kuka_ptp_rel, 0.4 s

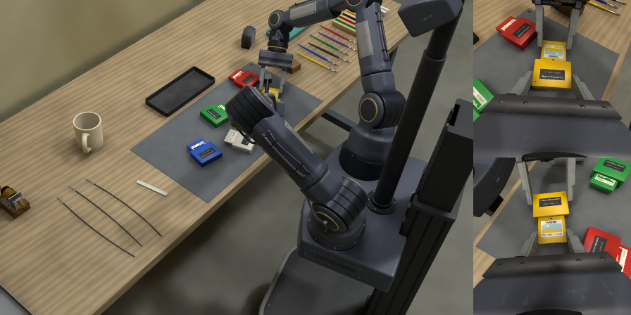R joints 36 38 14 85 9 78 50, 437 -283 22, -19 68 -71, 96 27 0, 56. L joints -13 54 29 108 54 -5 74, 412 -193 22, 20 -73 -65, -96 -27 0, 78. Torso joints 458. Base. Camera -41 1227 1340, 25 -64 -73, -91 -42 6

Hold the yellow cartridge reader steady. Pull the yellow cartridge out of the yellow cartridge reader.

R: PTP_REL {A1 0.18, A2 -0.61, A3 -0.26, A4 -2.49, A5 0.06, A6 3.13, A7 0.07}
R: GRIP(46.2)
L: PTP_REL {A1 0.06, A2 -0.02, A3 0.04, A4 0.03, A5 -0.03, A6 -0.01, A7 0.00}
L: GRIP(67.8)
